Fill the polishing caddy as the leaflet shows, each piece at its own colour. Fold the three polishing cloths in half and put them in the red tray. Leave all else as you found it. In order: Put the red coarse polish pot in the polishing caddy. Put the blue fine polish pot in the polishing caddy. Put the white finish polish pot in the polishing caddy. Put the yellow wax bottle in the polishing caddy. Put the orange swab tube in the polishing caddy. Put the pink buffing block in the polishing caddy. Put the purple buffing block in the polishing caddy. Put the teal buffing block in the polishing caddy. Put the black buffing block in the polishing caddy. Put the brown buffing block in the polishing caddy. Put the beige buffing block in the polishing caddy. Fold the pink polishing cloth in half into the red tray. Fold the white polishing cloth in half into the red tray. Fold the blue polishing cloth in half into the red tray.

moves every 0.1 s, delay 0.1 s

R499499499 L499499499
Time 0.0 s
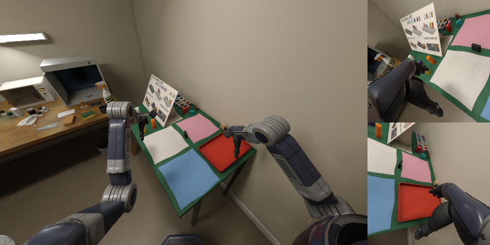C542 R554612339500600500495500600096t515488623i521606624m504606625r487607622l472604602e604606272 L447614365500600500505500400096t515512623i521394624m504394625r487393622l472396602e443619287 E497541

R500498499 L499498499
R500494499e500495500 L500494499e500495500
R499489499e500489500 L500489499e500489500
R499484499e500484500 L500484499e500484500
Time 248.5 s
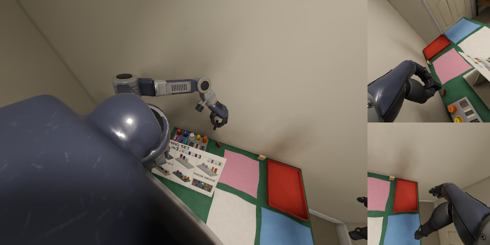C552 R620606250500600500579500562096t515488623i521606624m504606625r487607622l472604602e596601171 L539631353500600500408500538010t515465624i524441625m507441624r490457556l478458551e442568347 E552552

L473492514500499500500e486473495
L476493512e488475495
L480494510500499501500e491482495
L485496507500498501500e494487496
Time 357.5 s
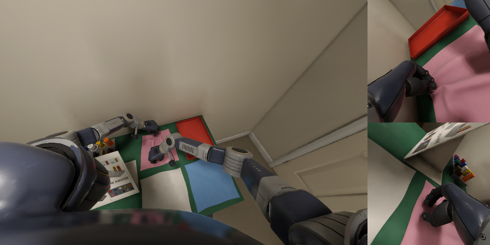C556 R459691308498600500402498478019t515530624i524564626m507564625r490540566l479540559e548613283 L448690354502600500405503469000t516432612i524456622m505460618r490457556l478458551e397596290 E512556

Lt500504504i498502499m500496503
Lt499511507i499498500m501492504r500499498
Lt498518510i501496501m501490505r499499498l500499498
Lt497520510i501496500m500489505r500500501l500501501
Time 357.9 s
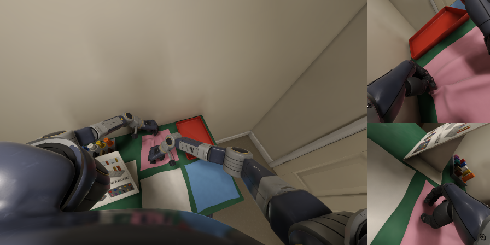C556 R459691308498600500402498478026t515527624i524567625m507567625r490540566l479540559e548613283 L448689354502600501405502469000t516433614i524453623m505459619r490456554l478457549e396595290 E512556

Lt496520511i501498500r500501501
Lt496523510i503492501m500489505r500501503l501502502
Lt493541512i503470505m499476508r500507513l503505506
Lt493559508i502456503m499457507r499497547l504506529
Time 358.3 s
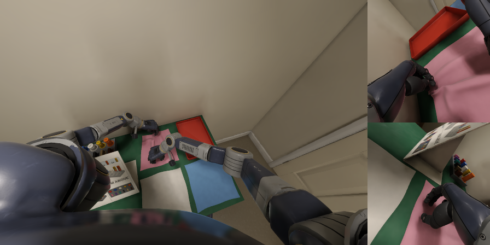C556 R459691308498600500402498478026t515527624i524567625m507567625r490540566l479540559e548613283 L448689354502600500405502470000t517440619i526448623m505453621r490458556l478458550e396595290 E512556

Lt494558504i499457500m498445504r496458565l500486552
Lt501539498i496470496r496436552l492448551
Lt503525494i497486497r499443522l490436526
Lt503514496i496495499m500491498r500472501l494451501
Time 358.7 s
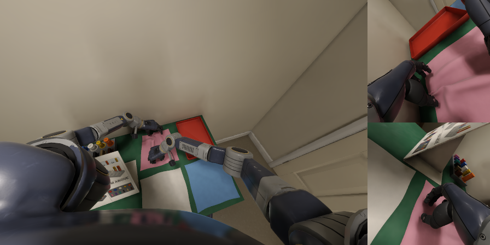C556 R459691308498600500402498478026t515527624i524567625m507567625r490540566l479540559e548613283 L448689354502600500405502470088t512502626i526399624m503399627r487415624l476432610e396595290 E512556

Lr501487498l499478493
Lt501503500r500492498l500491495
Lt501501500i499500501
Li499500501m501500500
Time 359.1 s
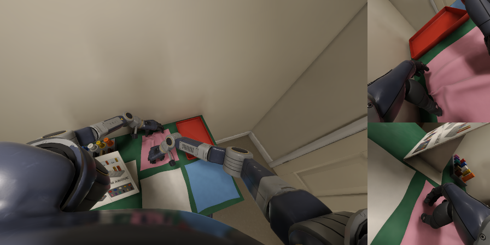C556 R459691308498600500402498478026t515527624i524567625m507567625r490540566l479540559e548613283 L448689354502600500405502469096t514512623i523397624m503393625r487394622l472398603e396595290 E512556

Rt500499500i500501500
Rt500494501i500508502m500504501r500500502l500499501 Li499500500m501501500
Rt500481502i499518502m499515502r499500518l501497508 Li499498500
Rt500470500i498530500m498528501r498513543l500503531
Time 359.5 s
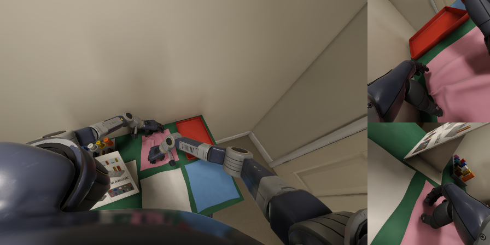C556 R459691308498600500402498478028t515525625i524569626m507568625r490540566l479539559e548613283 L448689354502600500405502469096t515512623i522397625m504393625r487393621l472399604e396595290 E512556

Rt500469498i498529498m498532500r496548553l496531547 Li500498500
Rt500478497i498518498m498525498r498561537l492561535
Ri499509498l491558514
Rr501522499l497534497
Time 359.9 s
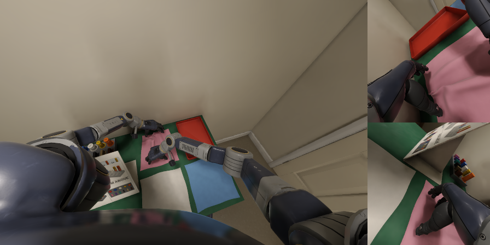C556 R459691308498600500402498478096t515490624i521604625m504604626r487589624l473580609e548613283 L448689354502600500405502470096t515512623i521395625m504394625r487393621l472399604e396595290 E512556

Rr500512498l501512496
Rl501506497
Rr500505499
hold
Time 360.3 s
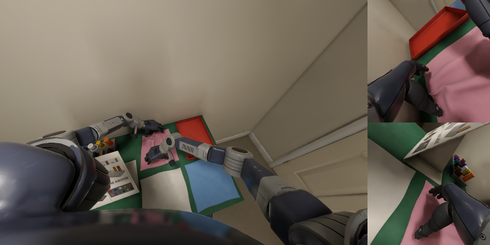C556 R459691308498600500402498478096t515488623i521605624m504606625r487606622l472603603e548613283 L448689354502600500405502469096t515512623i521396625m504394625r487393621l472399604e396595290 E512556

hold
hold
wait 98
Rt500502501i500499501m500498500r500498500l501500500 Lt500498501i500501500m500503500r500503500l500501500
R501500499t500504501i500496501m500496500r500495500l500498501 L501499500t500495501i500504500m500504500r500505500l500502501
